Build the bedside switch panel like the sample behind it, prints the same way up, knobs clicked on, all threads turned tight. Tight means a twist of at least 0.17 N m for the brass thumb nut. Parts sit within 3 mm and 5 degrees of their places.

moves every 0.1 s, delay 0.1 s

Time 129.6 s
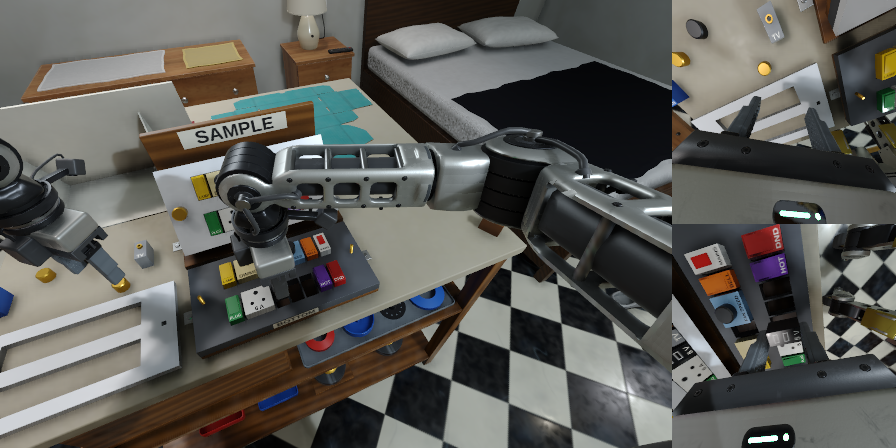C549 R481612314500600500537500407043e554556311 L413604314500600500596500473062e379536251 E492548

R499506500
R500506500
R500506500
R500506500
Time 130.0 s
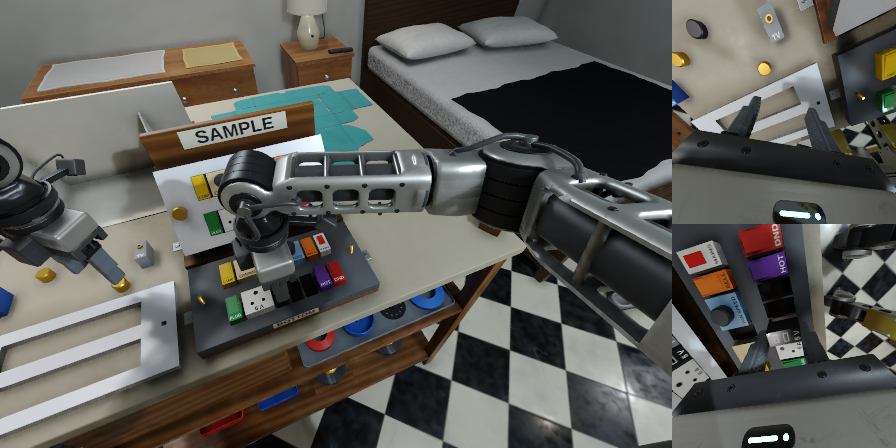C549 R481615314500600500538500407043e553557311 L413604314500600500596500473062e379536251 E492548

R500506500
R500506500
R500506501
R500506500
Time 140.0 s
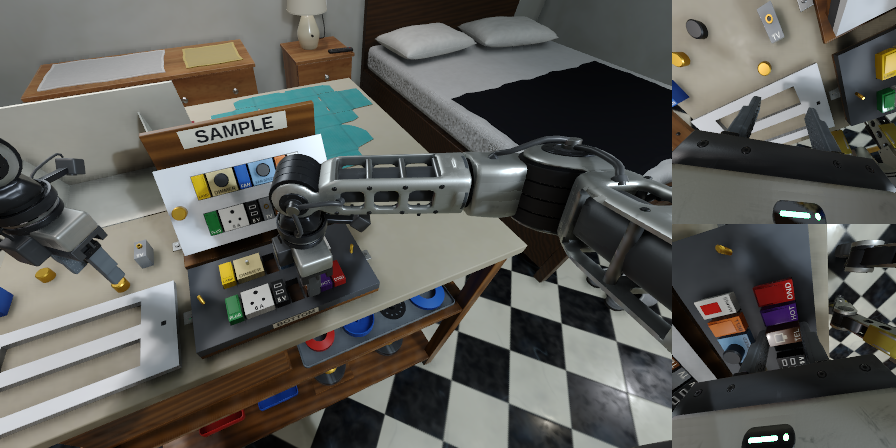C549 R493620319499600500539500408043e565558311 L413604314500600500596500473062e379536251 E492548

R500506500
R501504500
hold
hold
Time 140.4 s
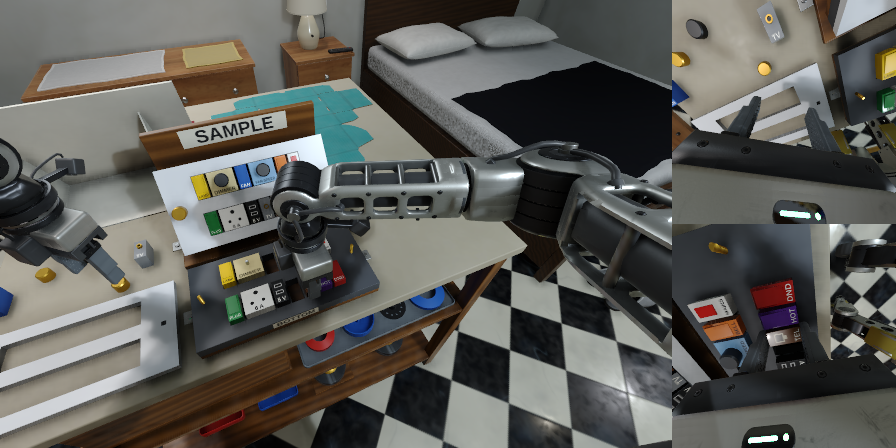C549 R493622319499600500539500408043e565559310 L413604314500600500596500473062e379536251 E492548

R500500500501500499519 L487502500500506500500
R501498500 L473504499500512500500
R502487501500500500500 L458506499500518500500
R505474502 L449508499500522500500
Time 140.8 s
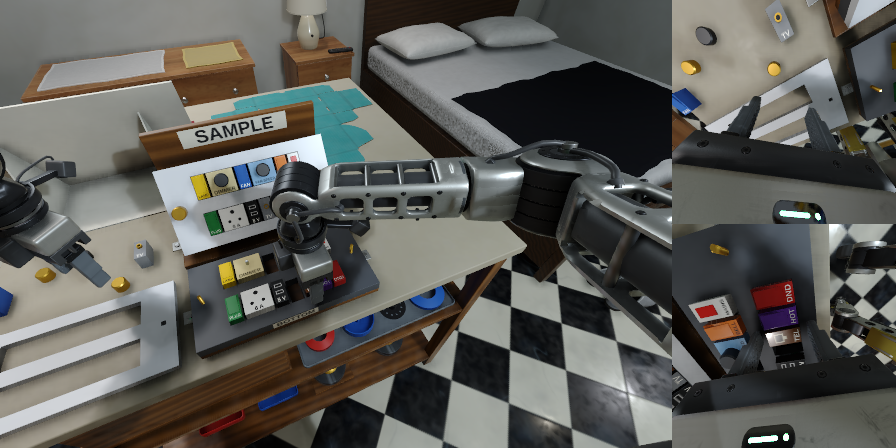C549 R494621319500600501539501408062e565559310 L405605314500600500593500462062e379536249 E492548

R517465504 L444508499500524500500
R531464507e531477502 L444509498500525500500
R545475510 L444508499501526501500
R553487512 L444509499501526501500
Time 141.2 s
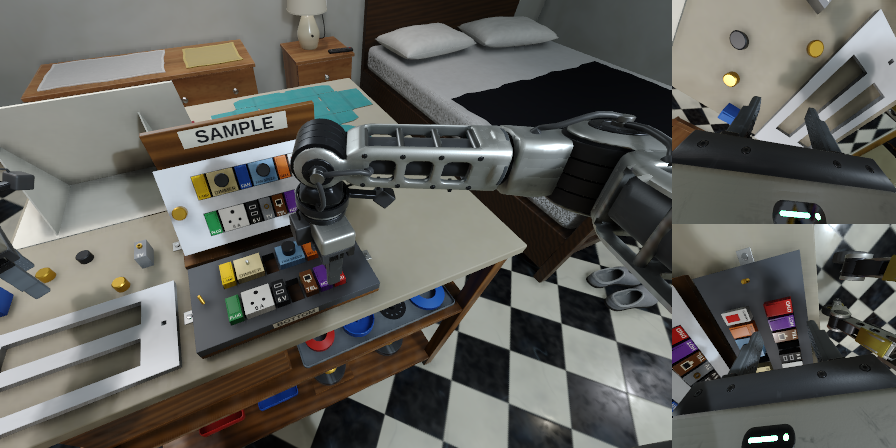C549 R503607322499600501539501408062e573552311 L382609314501600500574499433062e377537244 E492548

R556495513 L444510499500525501500e502501505
R557497513500500499500 L447511499500524501500e503501511
R557499512 L459513499500519501500
R557499513 L473514500500513500500
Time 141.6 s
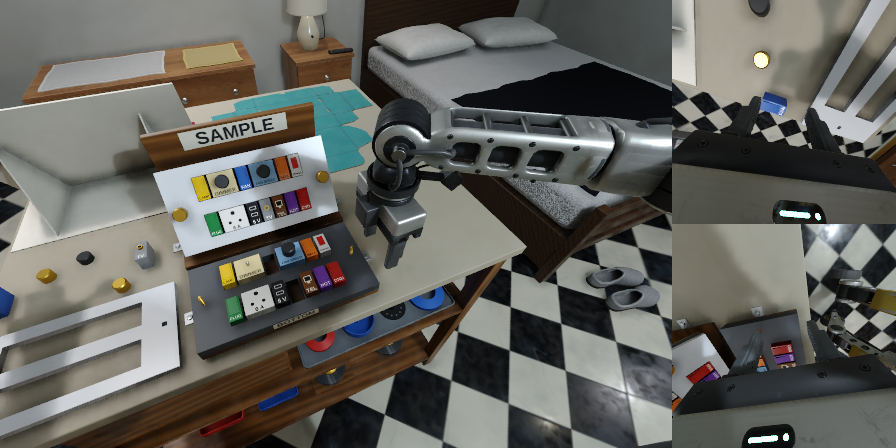C549 R527605327500600501539501408062e593548305 L359614313500600500546500411062e378538246 E492548

R556498513 L487509500
R555498512 L496504500500502501500
R545498510
R533499508
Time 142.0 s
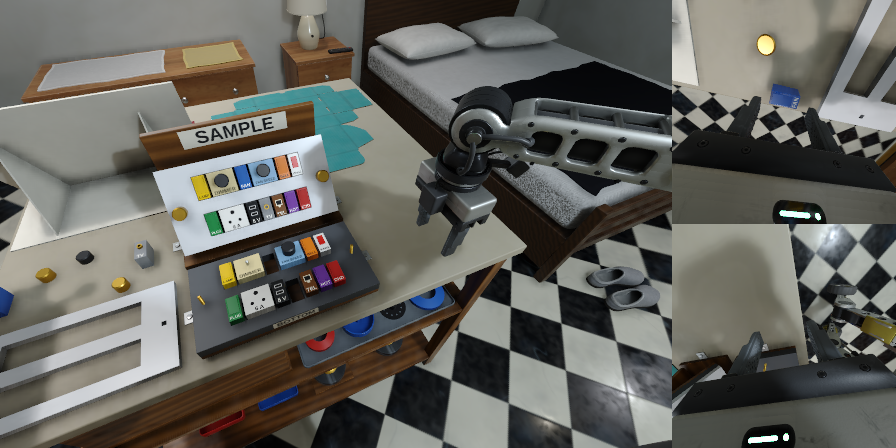C549 R550604332500600501539501408062e610545294 L354617313500600500539500408062e379540249 E492548

R517500505
hold
hold
hold
hold
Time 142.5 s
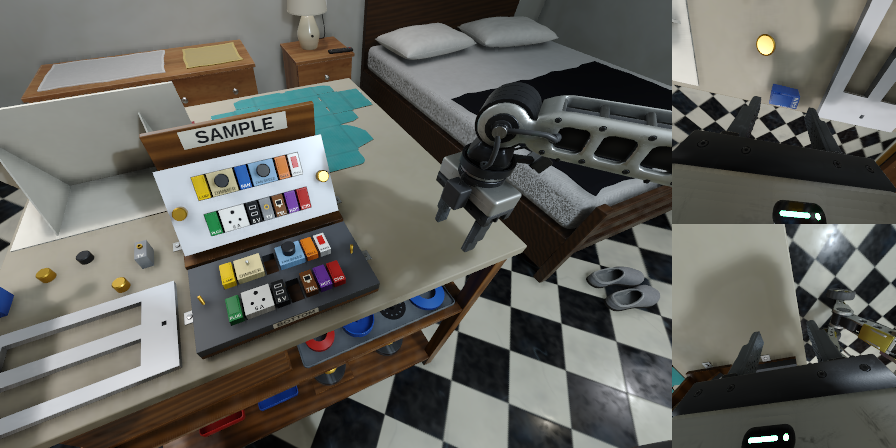C549 R557604333500600501539500408062e614544290 L354617313500600500539500408062e379540249 E492548

L501509501501501500500
L502518501
L502520501
L501516501
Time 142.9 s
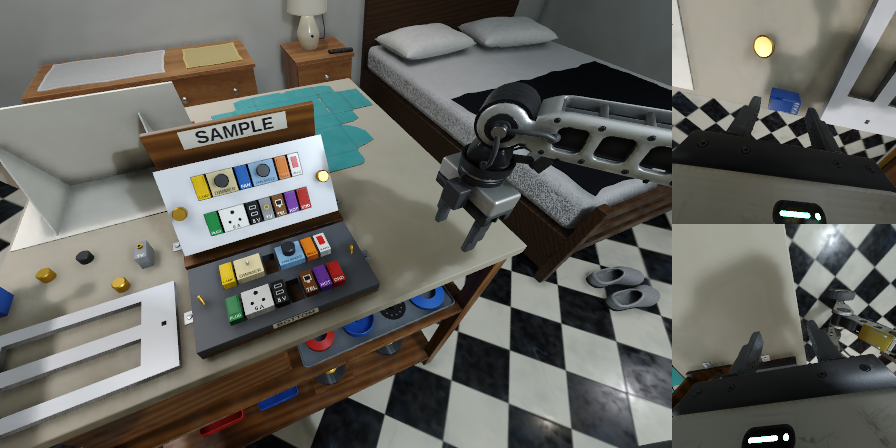C549 R557604333500600501539500408062e614544290 L354622313500600500538500408062e379542250 E492548

L500509500
hold
L500500500
hold
L500500500500500500460
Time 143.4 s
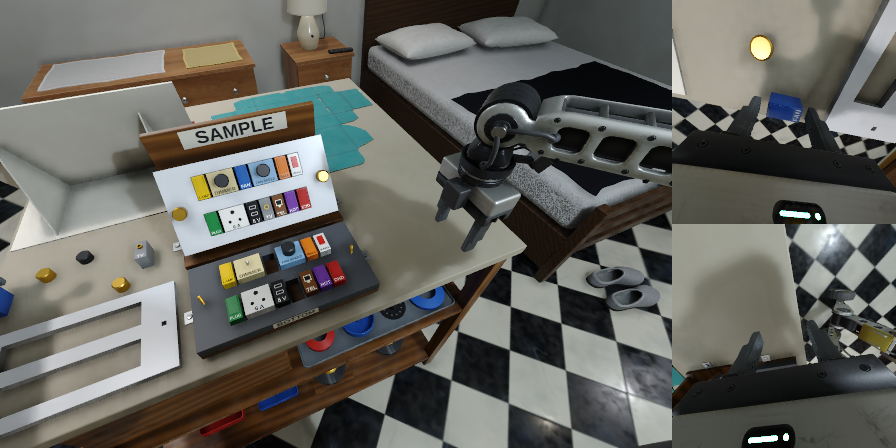C549 R557604333500600501539500408062e614544290 L355625314500600500538501408062e380543251 E492548

L500500500500500500460
L500500500500500500460
L500500500500500500490
L500498500500500499490
L500487500500500499490
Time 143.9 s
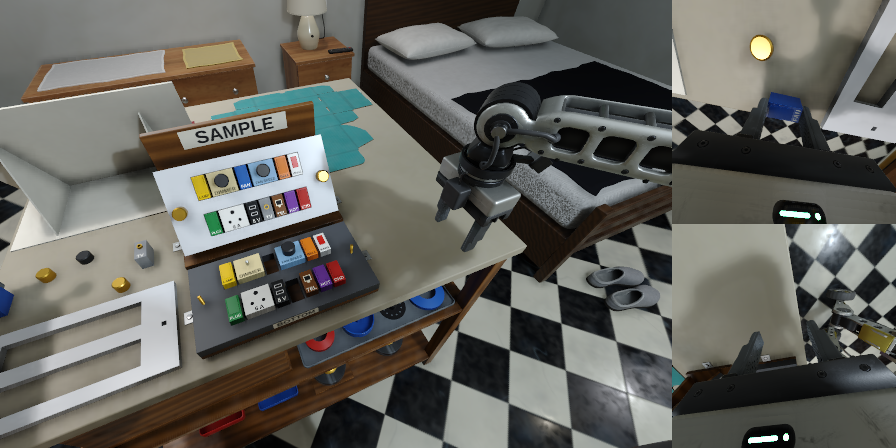C549 R557604333500600501539500408062e614544290 L355625314500600500538501408043e380543251 E492548

L502473501500500500500
L511460502
L523456503
L538466505
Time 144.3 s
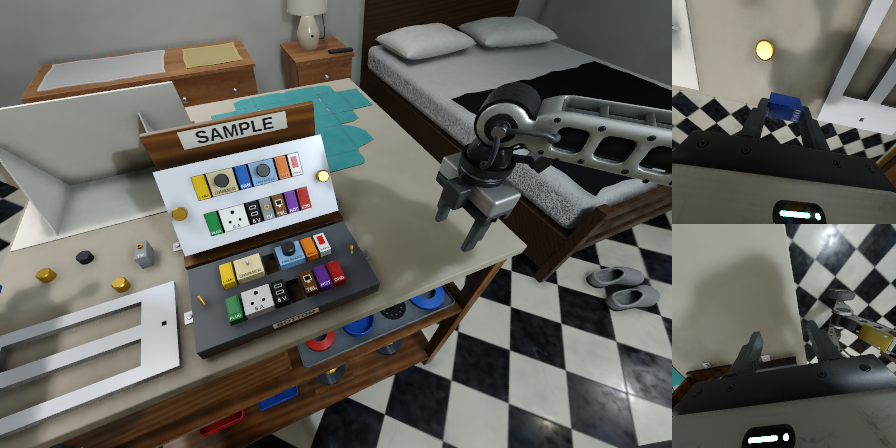C549 R557604333500600501539500408062e614544290 L356615314500600501538500408043e378540248 E492548

L550481508
R500500500 L557493509e500494504
L558498509
L558500509
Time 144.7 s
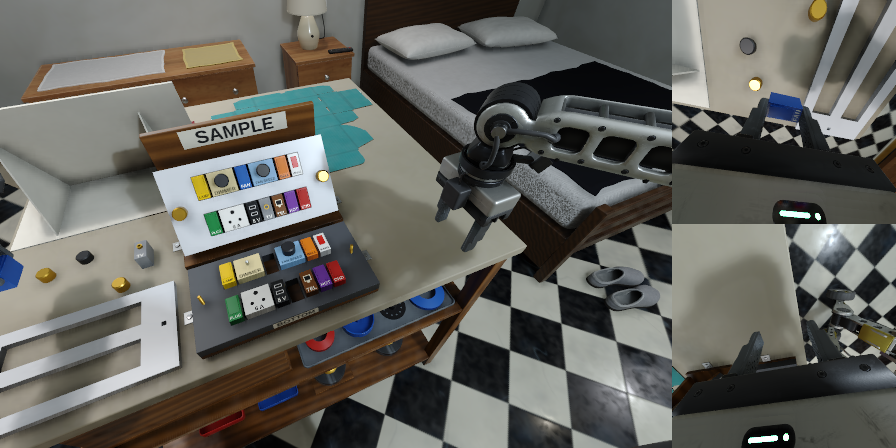C549 R557604333500600501539500408062e614544290 L376605317500600501538501408043e377536245 E492548

L559501509
L558501508
L558500509
L558500509
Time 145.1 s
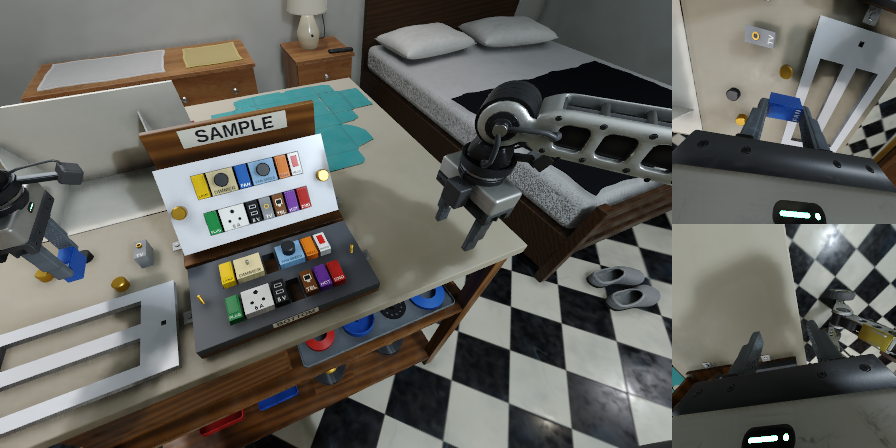C549 R557604333500600501539500408062e614544290 L401605320500600500538501408043e380536252 E492548

L559500509e515499531
L559500509e518498533
L558500509
L558501508
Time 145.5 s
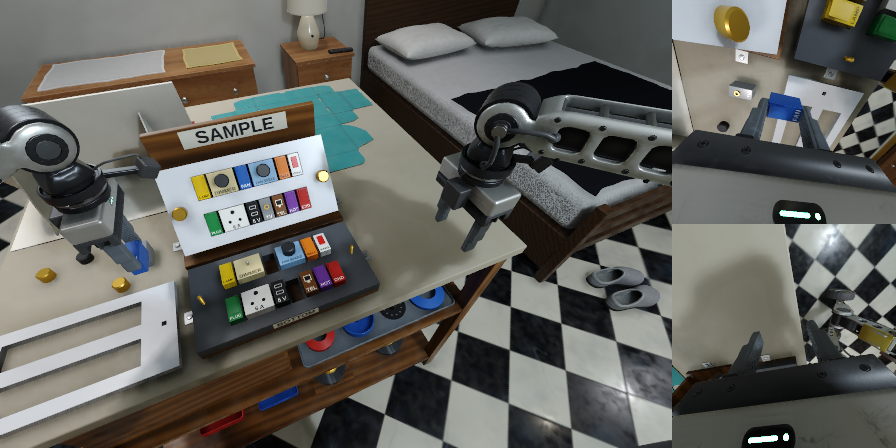C549 R557604333500600501539500408062e614544290 L425605324500600501538501408043e386537265 E492548

L558500509
L558499509
L557500509499500499500e536501534
L557504509e539503532
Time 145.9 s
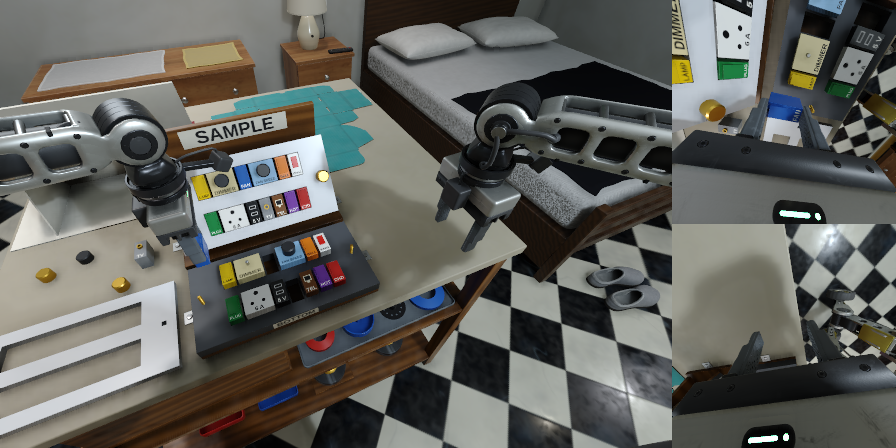C549 R557604333500600501539500408062e614544290 L450605327500600500538500408043e397539279 E492548

L554509509e539505528
L539516505
L522519503
L509514501
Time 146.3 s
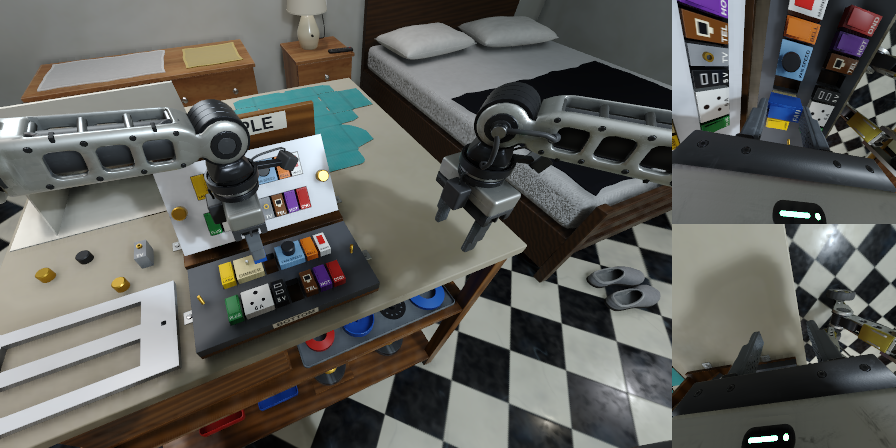C549 R556604333500600501539500408062e614544290 L472608330500600499538499408043e413540290 E492548

hold
hold
hold
L499501501
L500503502
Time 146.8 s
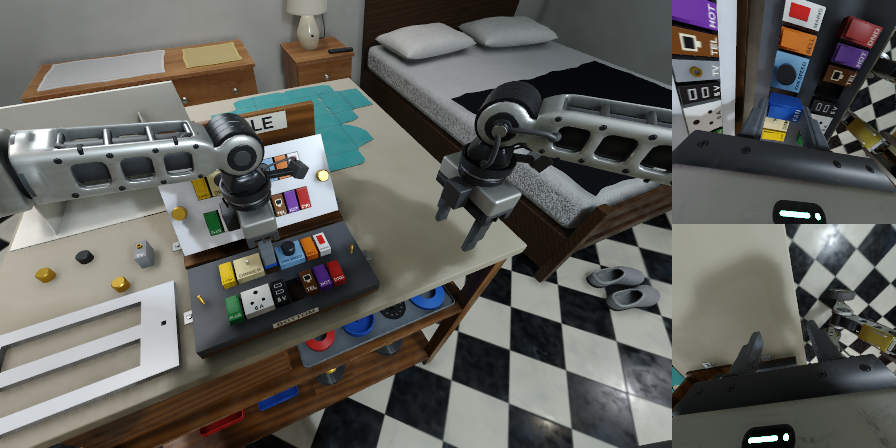C549 R557604333500600501539501408062e614544290 L474612331501600500538499408043e415542291 E492548

L500505502
L500505501
L500505501
L500506500
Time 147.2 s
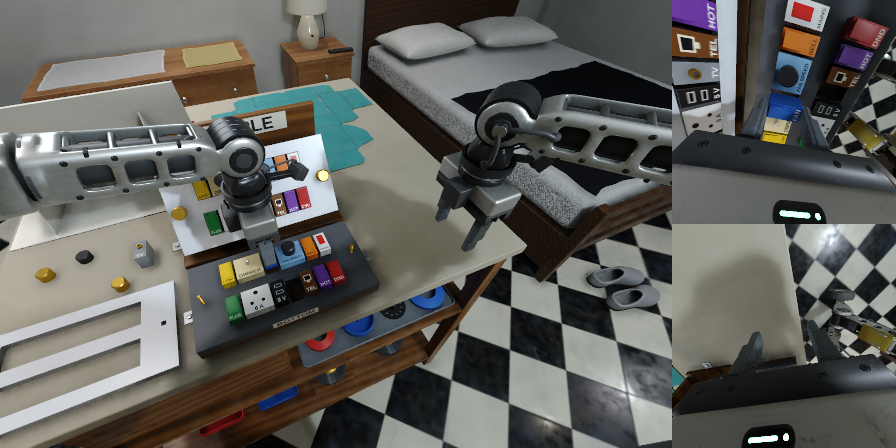C549 R557604333500600501539500408062e614544290 L474614331501600500538499408043e415543291 E492548

L500506500
L500506500
L500506500
L500506500
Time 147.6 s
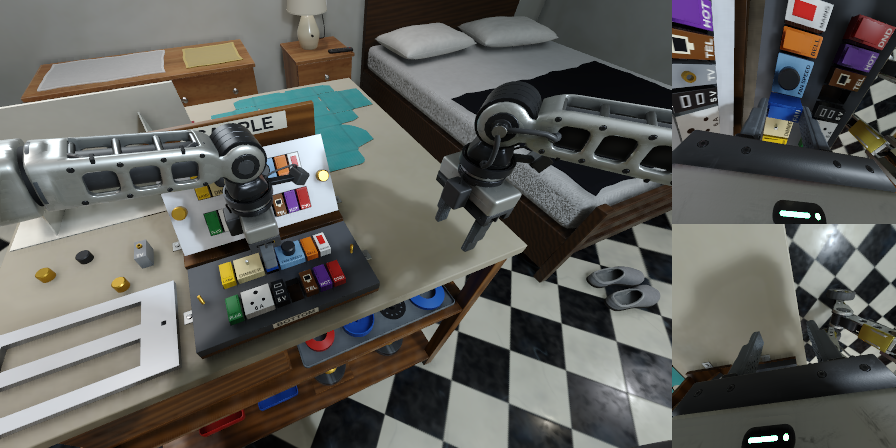C549 R557604333500600501539500408062e614544290 L474616331501600500538499408043e416545291 E492548

L500506500
L500505500
L499505500
L500506500
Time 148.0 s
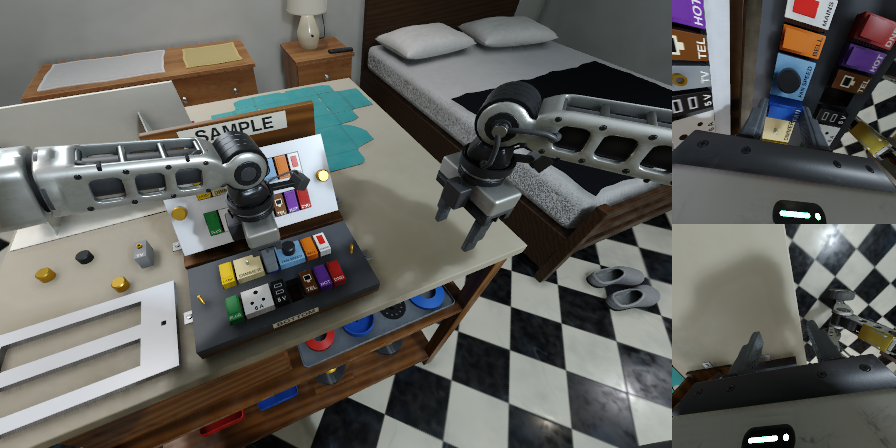C549 R557604333500600501539500408062e614544290 L474619331501600500538499408043e416546291 E492548

L500506500
L500506500
L500505500
L500504500
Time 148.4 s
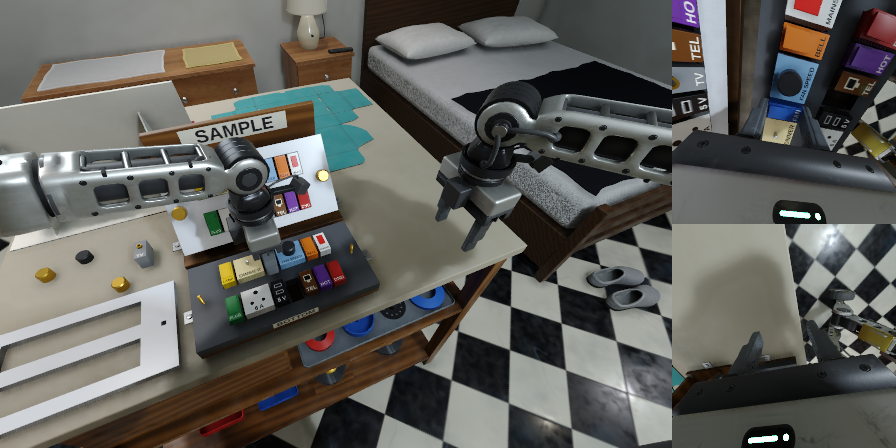C549 R557604333500600501539500408062e614544290 L474621331501600500538499408043e417547291 E492548

hold
hold
R500500500 L500501500500500500519
hold
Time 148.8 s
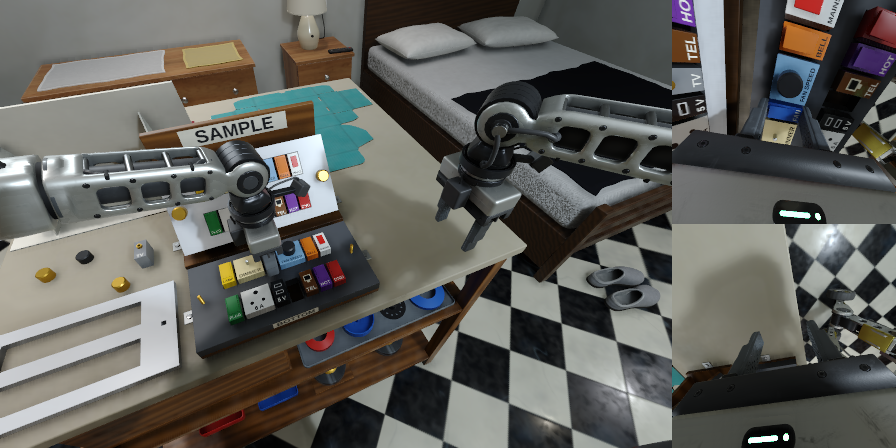C549 R557604333500600501539501408062e614544290 L474622331501600500538500408043e417548291 E492548

hold
hold
L499495500
L496484499
L488474497
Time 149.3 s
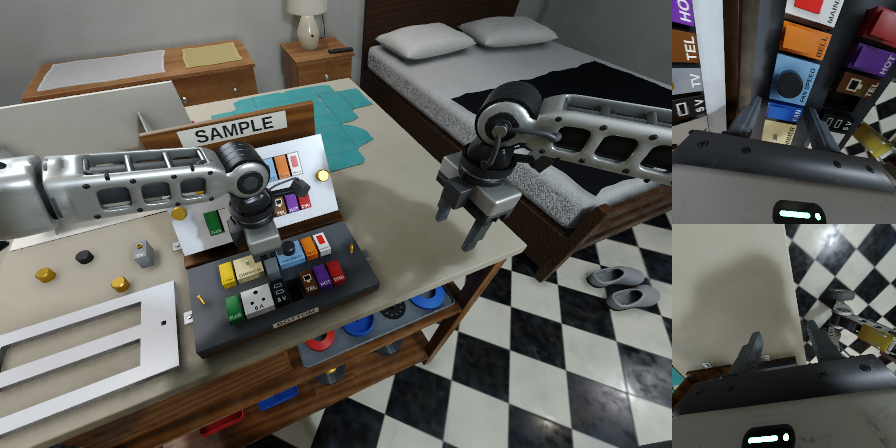C549 R557604333500600501539500408062e614544290 L474622331501600500538500408062e417548291 E492548

L473470492
L458475488e465481480
L449485485
L446494484
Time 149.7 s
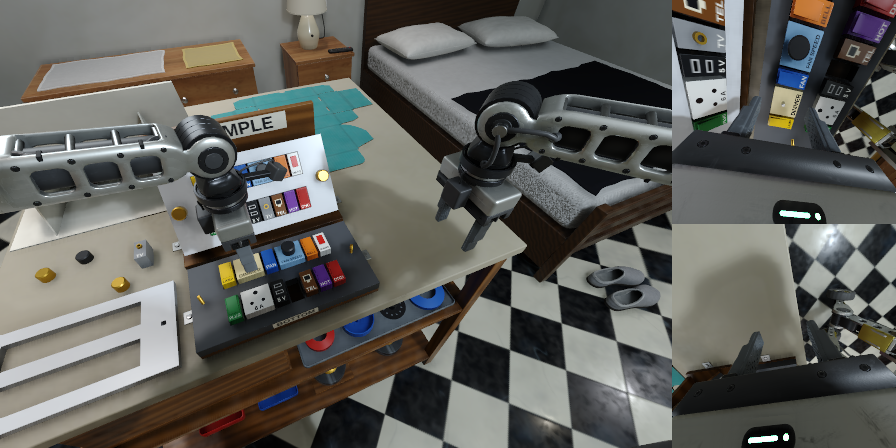C549 R557604333500600501539500408062e614544290 L463611328501600500538500408062e406541286 E492548

L446499484
L445500487500500501500
L444500493
L445500503e483495476
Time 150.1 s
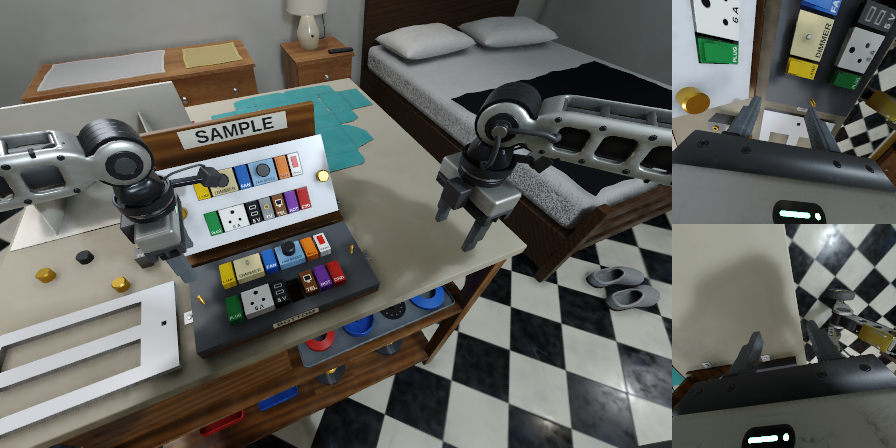C549 R557604333500600501539500408062e614544290 L440609322501600500538500408062e391539271 E492548

L449500517
L454502529
L461507537
L470513536
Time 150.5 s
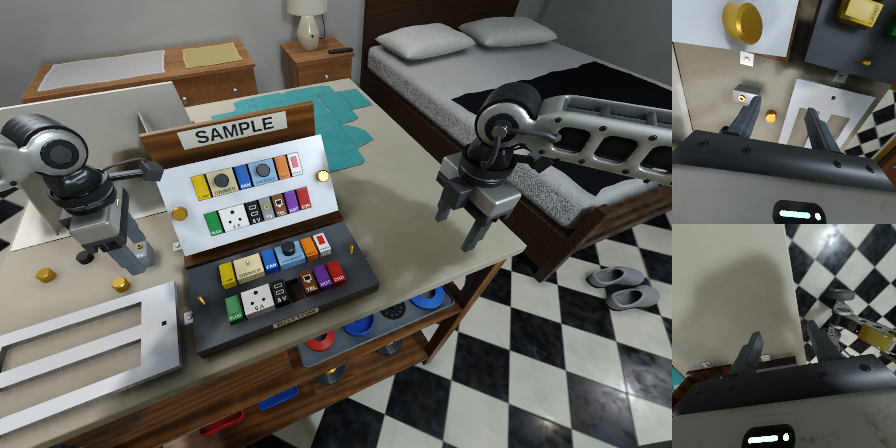C549 R557604333500600501539501408062e614544290 L418609328500600500538500408062e386538265 E492548

L481519526
L491519514
L497512505
hold
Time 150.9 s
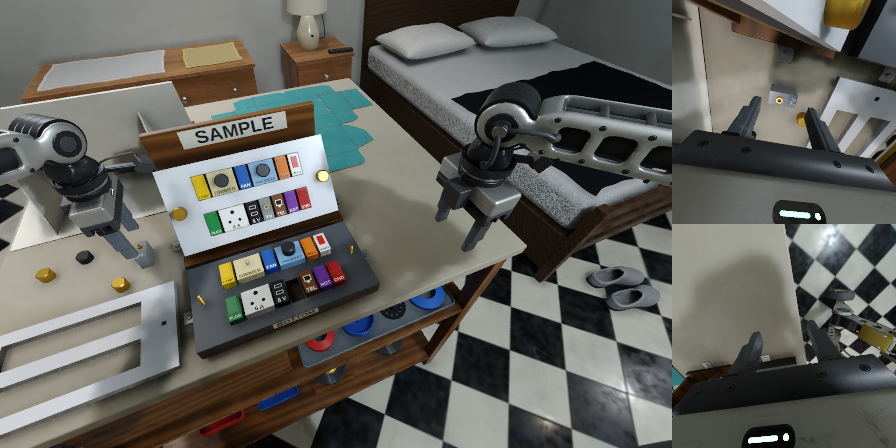C549 R557604333500600501539500408062e614544290 L409616339500600500538499408062e391542272 E492548

hold
hold
hold
L501508500
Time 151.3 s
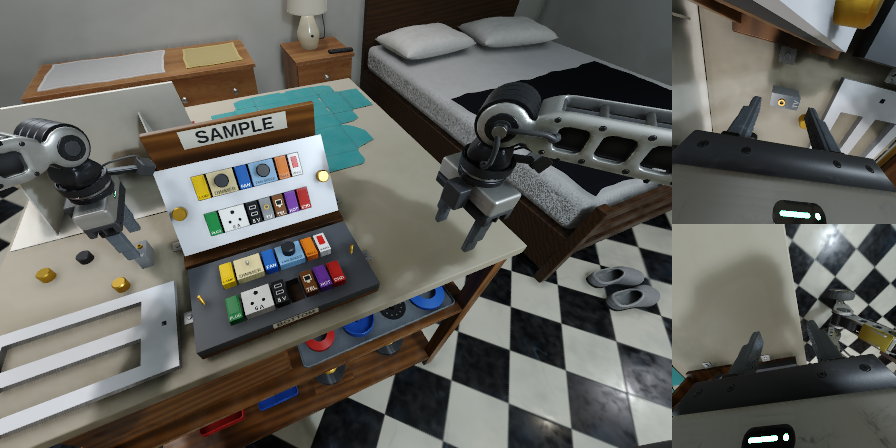C549 R557604333500600501539500408062e614544290 L409617340500600500538500408062e392543272 E492548

L502517500500499500500
L502520500
L501516500e503503502
L500509500
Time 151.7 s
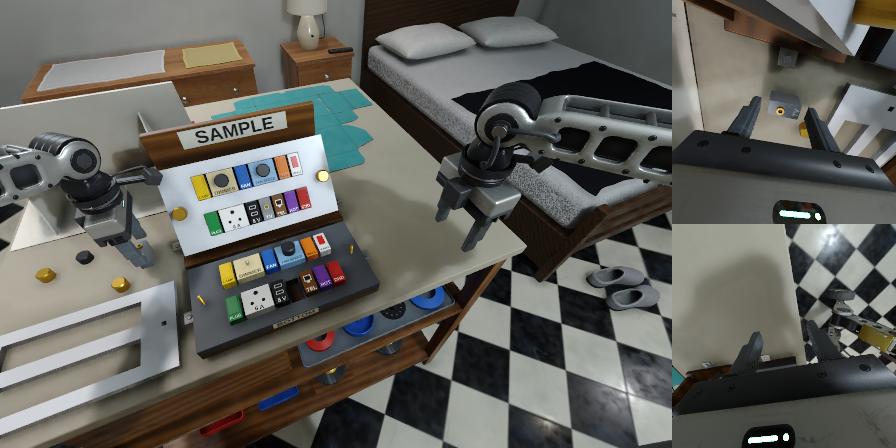C549 R557604333500600501539500408062e614544290 L410623340500600500539500408062e393545273 E492548

hold
hold
hold
L500500500500500500460
L500500500500500500460
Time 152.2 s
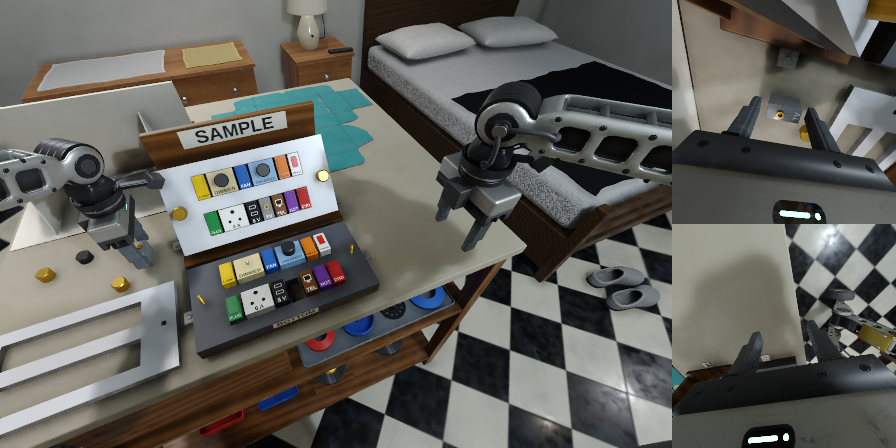C549 R557604333500600501539500408062e614544290 L410625340500600500539500408062e393545274 E492548

L500500500500500500460
L500500500500500500490
L501493499500500500490
L502480498500500500490
L506468491
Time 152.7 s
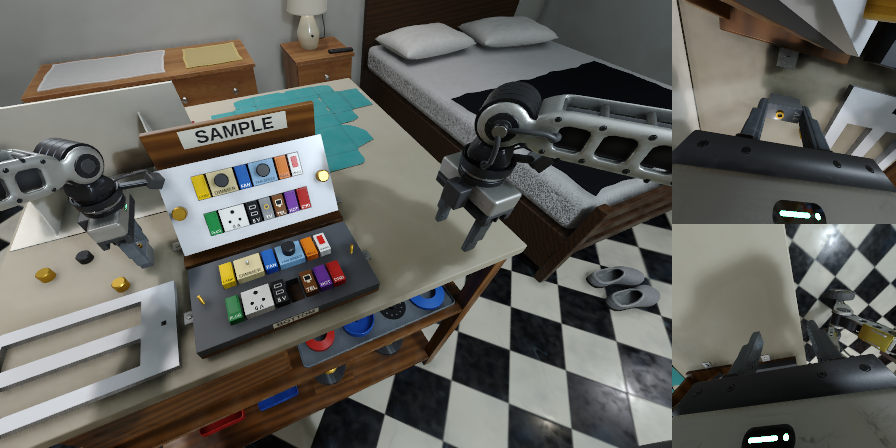C549 R557604333500600501539500408062e614544290 L410624339500600500539500408043e393545273 E492548

L514463479
L523469467
L530482459
L537493459e491494486
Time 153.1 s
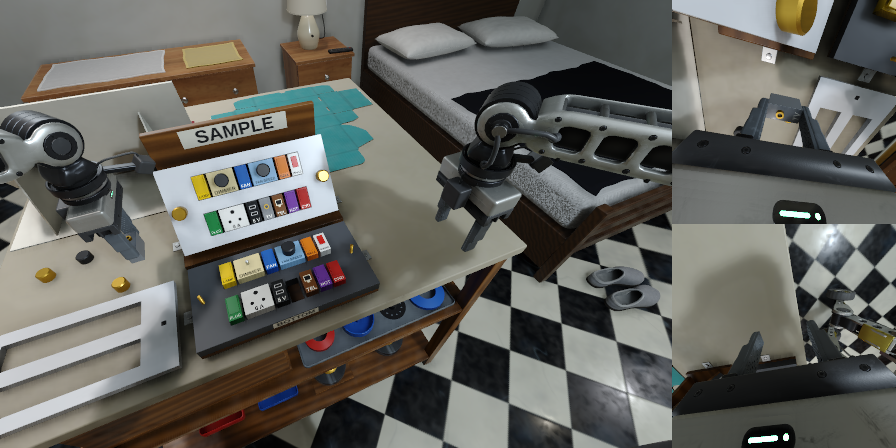C549 R557604333500600501539500408062e614544290 L415610331500600501539501408043e387539267 E492548

L545498465
L552500474500501500500
L556501484
L558501494
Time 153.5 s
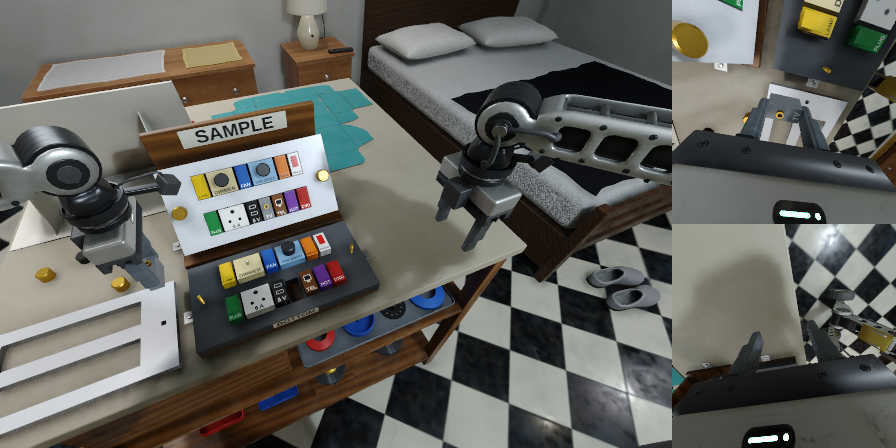C549 R557604333500600501539500408062e614544290 L433608317499600501539501408043e386538264 E492548

L558500500e528503536
L558500503e533501537
L558500504
L559501504
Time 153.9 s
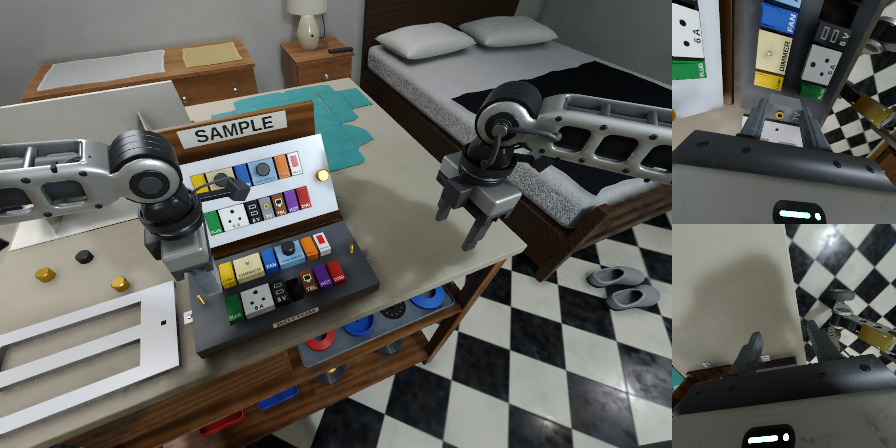C549 R557604333500600501539500408062e614544290 L458608315499600501538501408043e397539279 E492548

L558503503
L550506503
L537509502
L522509502
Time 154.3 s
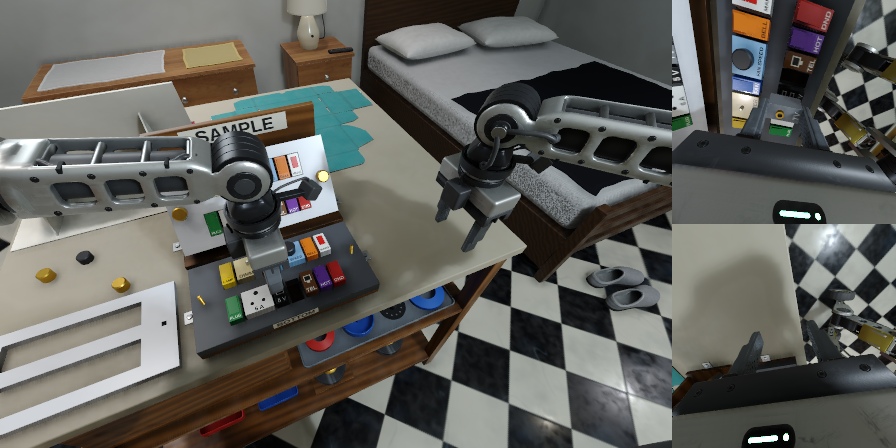C549 R557604333500600501539500408062e614544290 L481610317499600501538501408043e415543291 E492548

L509504501
hold
L499500500
hold
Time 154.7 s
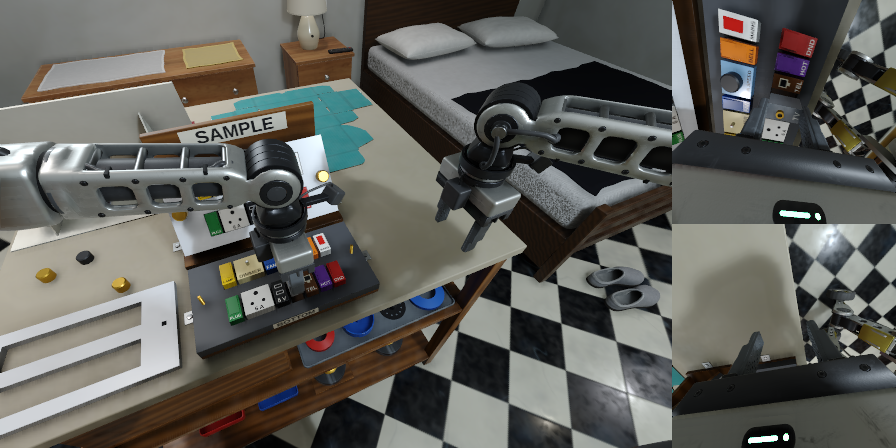C549 R557604333500600501539500408062e614544290 L487612317500600501538501408043e420545293 E492548

hold
hold
L500502500
L500504501500501500500
L500506501e502499501
